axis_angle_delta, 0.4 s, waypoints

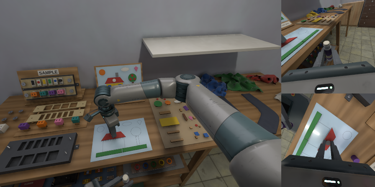R 533 52 828, 0 0 -100, 92 39 0, 21. L 320 2 775, 42 -80 -42, -88 -47 0, 27. Base. Head -12 39. Camera 139 -16 1405, 76 -16 -63, -21 -98 0

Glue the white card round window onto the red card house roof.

right position: -0.3 -0.1 -0.9; gripper: 1.3
left position: 0.0 0.0 0.0; rotation: 0.99 -0.10 -0.01 0.1; gripper: 0.0
base: 0.0 0.0 0.0
